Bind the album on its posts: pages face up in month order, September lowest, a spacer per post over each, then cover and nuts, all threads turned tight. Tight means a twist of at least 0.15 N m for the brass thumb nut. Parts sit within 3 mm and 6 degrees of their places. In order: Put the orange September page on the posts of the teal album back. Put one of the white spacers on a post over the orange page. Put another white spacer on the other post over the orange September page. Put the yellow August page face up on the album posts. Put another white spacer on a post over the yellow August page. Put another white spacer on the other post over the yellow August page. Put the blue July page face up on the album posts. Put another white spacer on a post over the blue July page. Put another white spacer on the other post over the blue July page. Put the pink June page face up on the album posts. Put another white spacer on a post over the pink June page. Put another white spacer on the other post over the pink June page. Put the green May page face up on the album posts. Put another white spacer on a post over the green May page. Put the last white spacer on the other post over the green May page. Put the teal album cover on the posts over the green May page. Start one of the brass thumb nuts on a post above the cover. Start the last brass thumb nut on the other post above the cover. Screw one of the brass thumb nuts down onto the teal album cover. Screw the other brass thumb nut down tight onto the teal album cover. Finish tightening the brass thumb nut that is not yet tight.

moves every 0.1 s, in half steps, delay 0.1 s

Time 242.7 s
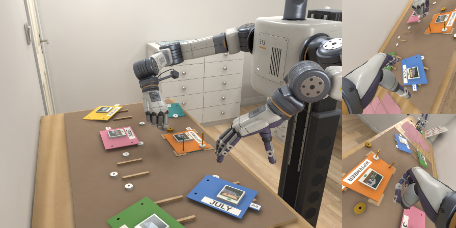C523 R492612485500600500534500406007t518532606i518563607m506544565r490542558l478541552e498567586 L542593407500600500597500476096t515512623i521394624m504394625r487393622l472396602e646547387

R575470437e491486451
R560484450
R544498465
R523516481
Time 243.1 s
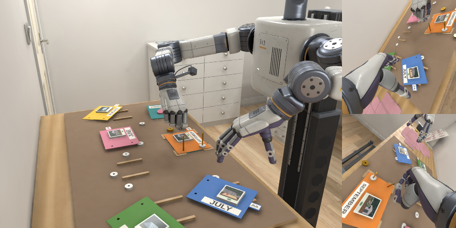C523 R505608474500600500534500406007t518532606i518563607m506544565r490542558l478541552e496566577 L542593407500600500597500476096t515512623i521394624m504394625r487393622l472396602e646547387

R508524494
R502518499
R500506500
hold
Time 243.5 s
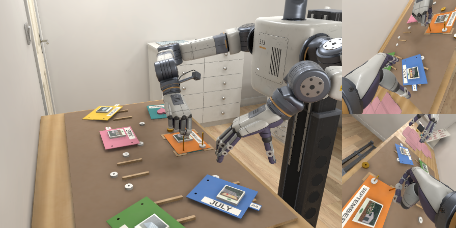C523 R506612473500600500534500406007t518532606i518563607m506544565r490542558l478541552e497568576 L542593407500600500597500476096t515512623i521394624m504394625r487393622l472396602e646547387

hold
hold
R498506501
R498510501
R500514500
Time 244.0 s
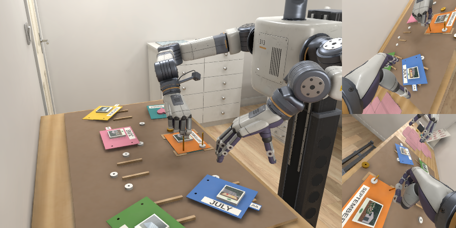C523 R506613473500600500534500406007t518532606i518563607m506544565r490542558l478541552e497568577 L542593407500600500597500476096t515512623i521394624m504394625r487393622l472396602e646547387

R500514500
R500518500
R500524500
R500530500
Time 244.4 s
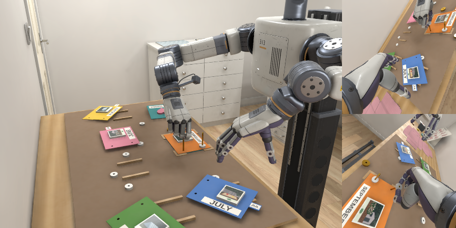C523 R506617473500600500534500406007t518532606i518563607m506544565r490542558l478541552e497570577 L542593407500600500597500476096t515512623i521394624m504394625r487393622l472396602e646547387

R500536500
R500540500
R500540500
R500532500
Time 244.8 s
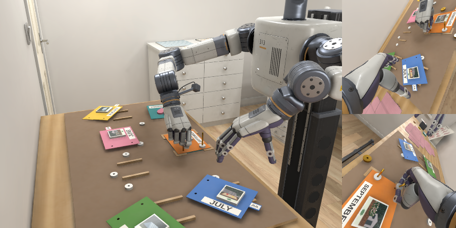C523 R506626473500600500534500406007t518532606i518563607m506544565r490542558l478541552e498574576 L542593407500600500597500476096t515512623i521394624m504394625r487393622l472396602e646547387

R500522500
R500510500
R500504500
hold
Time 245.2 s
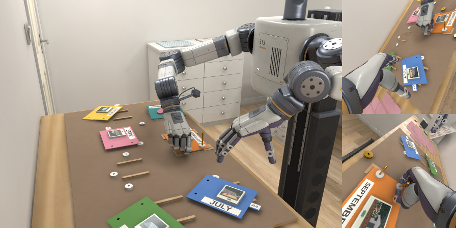C523 R506627473500600500534500406007t518532606i518563607m506544565r490542558l478541552e499576576 L542593407500600500597500476096t515512623i521394624m504394625r487393622l472396602e646547387

hold
Rt500501500i500498499
Rt500501500i500499500
Rt500498500i500502500
Rt500495501i500505500
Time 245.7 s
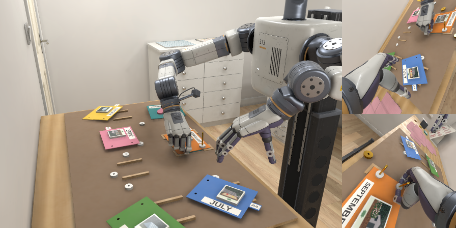C523 R506627473500600500534500406008t518531606i518563607m506544565r490542558l478541552e499576576 L542593407500600500597500476096t515512623i521394624m504394625r487393622l472396602e646547387

hold
Rt500497500
hold
hold
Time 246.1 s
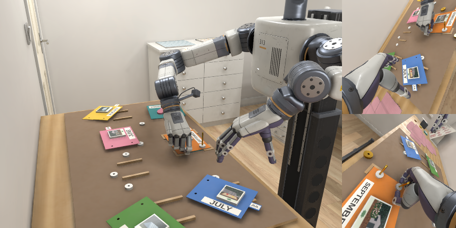C523 R506628473500600500534500406015t518527606i518568607m506544565r490542558l478541552e499576576 L542593407500600500597500476096t515512623i521394624m504394625r487393622l472396602e646547387

Rt499499500i499500500m500500502r500500502l500500502
Rm500499504
hold
Rr500499502l500500501
hold
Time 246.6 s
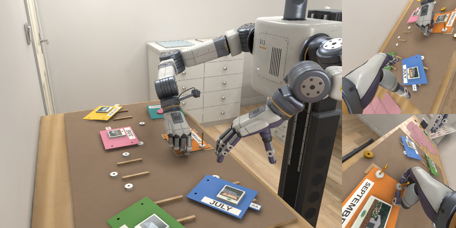C523 R506628473500600500534500406015t517526606i517568607m506543568r490542561l478541554e499576576 L542593407500600500597500476096t515512623i521394624m504394625r487393622l472396602e646547387

R500486500t500497500i500503500m500500503r500500502l501498503e496486501
R500464500m500500504r500500502
R500438500m500500504r500500502l501499503
R500420500m500500503r500500502
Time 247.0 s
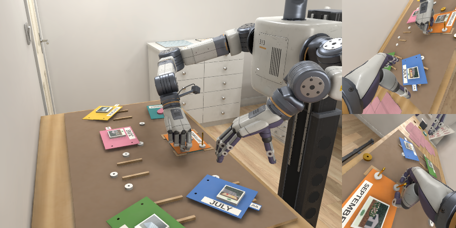C523 R506618473500600500534500406019t517523606i517571607m506543573r490541563l479539557e498572577 L542593407500600500597500476096t515512623i521394624m504394625r487393622l472396602e646547387

R500420500r500500502l500500502
R500438500
R500462500
R500484500r500499501
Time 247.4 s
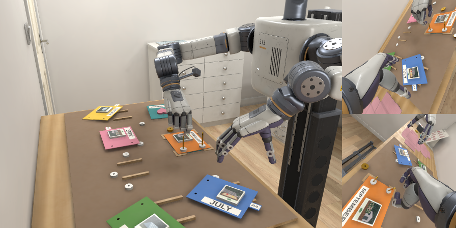C523 R506607473500600500534500406019t517523606i517571607m506543574r490541565l478539559e496566576 L542593407500600500597500476096t515512623i521394624m504394625r487393622l472396602e646547387

Rl501500501
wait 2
Rt500499501i499501502m500500501
Rt501494509i500508511m499501512
Rt502482516i501521517m499511532
Rt500473516i503529514m499540547
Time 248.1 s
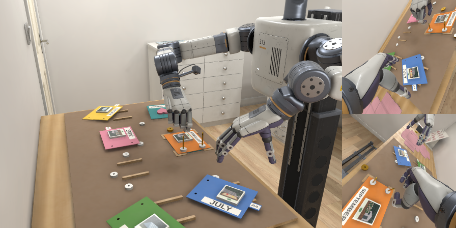C523 R506607473500600500534500406026t518519612i516577615m506543582r490540566l479539560e496566576 L542593407500600500597500476096t515512623i521394624m504394625r487393622l472396602e646547387

Rt499472508i505524505m501559537
Rt497483501i504508500m501544517
Rt498492498i504503499m501526501
Rm501511499
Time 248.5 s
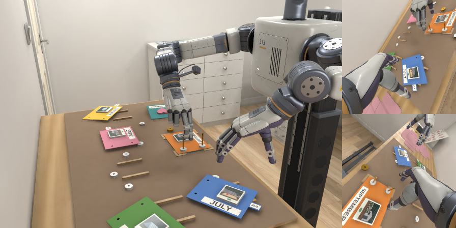C523 R506607473500600500534500406096t516489623i522603625m506600625r490540566l479539560e496566576 L542593407500600500597500476096t515512623i521394624m504394625r487393622l472396602e646547387

Rm500507500
Ri501501500
hold
R492500509500502500500t499517502i500485501m500488500
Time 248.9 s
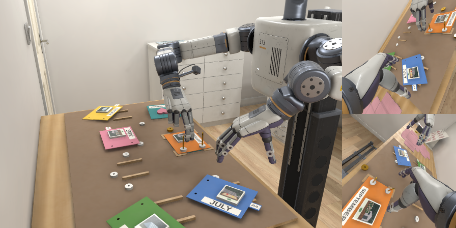C523 R506607473500600500534500406096t516488623i524606624m506607625r490540566l479539560e496566576 L542593407500600500597500476096t515512623i521394624m504394625r487393622l472396602e646547387

R474500526500504500500t499518502i500488501e500492526
R456500548500510497500t500516501i500488500m500488500
R437500568500514497500t500510500i500489500m500488500
R426500580500516497500i500495500m500488500
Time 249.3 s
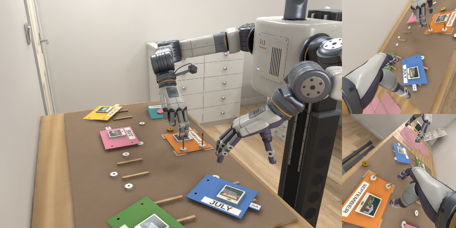C523 R498607482501600500528500404068t515507625i524589626m506591625r490540566l479539560e497565586 L542593407500600500597500476096t515512623i521394624m504394625r487393622l472396602e646547387

R422500582502516499500i500496500m500495500
R422500582502516499500i500501500e515492567
R423500580500516497500t500505500i500498500m500500499r500500499l500500499e516490562
R423500580500516497500t500501500i500497500m500497500r500500501l500501500
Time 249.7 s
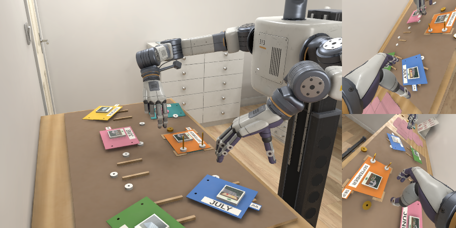C523 R484607498502600500518500402060t515511625i524586626m506586625r490540566l479539560e500564600 L542593407500600500597500476096t515512623i521394624m504394625r487393622l472396602e646547387

R422500582502516499500t500502500i500498500m500498500r501500500
R422500582502516499500t500498500i500498500r500500501l500500501
R421500584502518499500m500499500
R422500582502518499500
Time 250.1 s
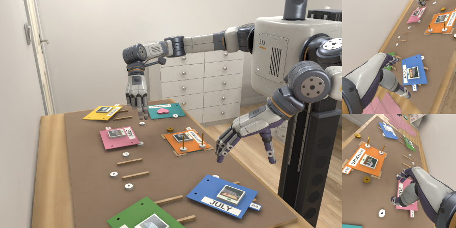C523 R465607517504600500504500400056t515512625i524583626m506583625r490540566l479539560e504564609 L542593407500600500597500476096t515512623i521394624m504394625r487393622l472396602e646548387

R422500582502516499500e510488525
R422500582502516499500
R422500582502516499500
R422500582502518499500
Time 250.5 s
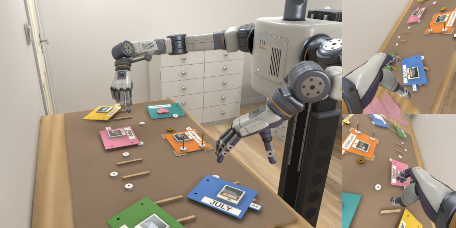C523 R449607535505600500492501400056t515511625i524583626m506583625r490540566l478539560e505562613 L542593407500600500597500476096t515512623i521394624m504394625r487393622l472396602e646548387

R422500582502518499500
R421500581502516499500
R424502578502516499500e484488477
R427504576503516498500
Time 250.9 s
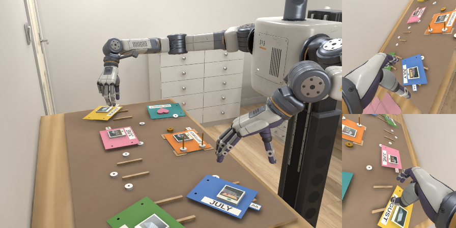C523 R433607552507600500480501402056t515511625i524583626m506583625r490540566l478539560e504561611 L542593407500600500597500476096t515512623i521394624m504394625r487393622l472396602e646548387

R436508567502514499500
R452518552502510499500
R471524528
R489522512
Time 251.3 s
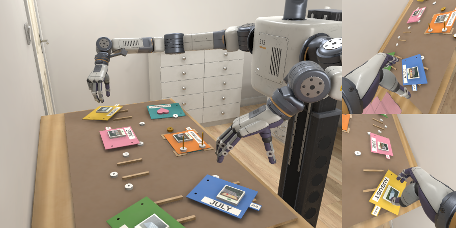C523 R423609563509600500473502404056t515511625i524583626m506583625r490540566l478539560e501561603 L542593407500600500597500476096t515512623i521394624m504394625r487393622l472396602e646547387

R497512502501502502500
R498504501
hold
hold
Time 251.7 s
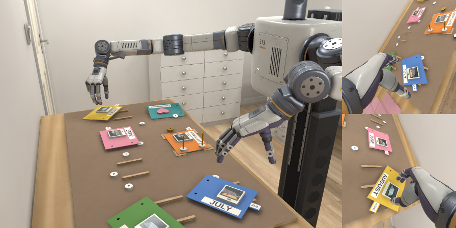C523 R422612564508600500472502404056t515511625i524583626m506583625r490540566l478539560e501562603 L542593407500600500597500476096t515512623i521394624m504394625r487393622l472396602e646547387

hold
R503518498500498500500
R506534498
R506540498
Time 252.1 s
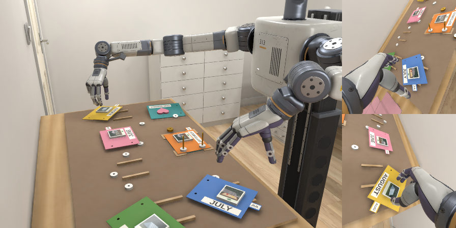C523 R423616563508600500473503404056t515511625i524583626m506583625r490540566l478539560e501563602 L542593407500600500597500476096t515512623i521394624m504394625r487393622l472396602e646547387

R503532500
R503526500
R500516500
R500508500
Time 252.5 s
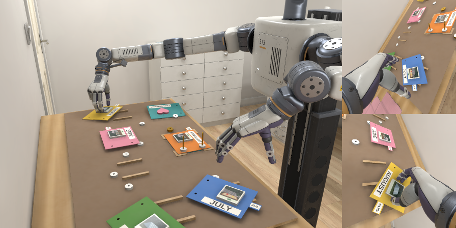C523 R423621563508600500473502404056t515511625i524583626m506583625r490540566l478539560e501566602 L542593407500600500597500476096t515512623i521394624m504394625r487393622l472396602e646547387

hold
hold
Rt500505500i500495500m500495500
hold
Ri500495500m500495500
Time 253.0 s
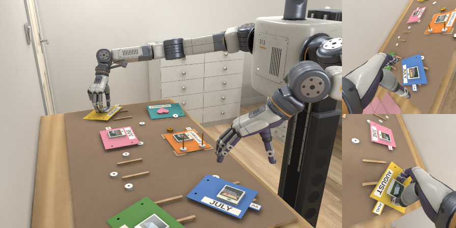C523 R423621563508600500473502404050t515514625i524579626m506579625r490540566l478539560e501566602 L542593407500600500597500476096t515512623i521394624m504394625r487393622l472396602e646547387

Rt500499500i500499500m501500500
Rt500505499i500498499m500498499r500500499l500500499
Rt501508499i500497499m500497499r500500497l501500497
hold
Rt500507500i500496500m500496500r500500497l501500497
